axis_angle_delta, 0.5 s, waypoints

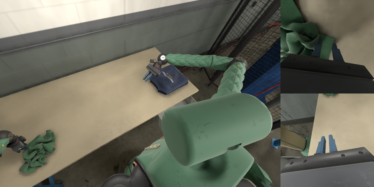R 611 -253 1057, -12 81 -58, 99 15 0, 12. L 658 683 826, 0 0 -100, 95 32 0, 33. Base. Camera 110 204 1828, 43 -37 -82, -54 -83 9

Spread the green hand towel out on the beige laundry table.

right position: 0.0 0.0 0.0
left position: -1.1 -0.3 -0.2; rotation: 0.10 -0.98 0.18 0.1
base: 0.0 0.0 0.0
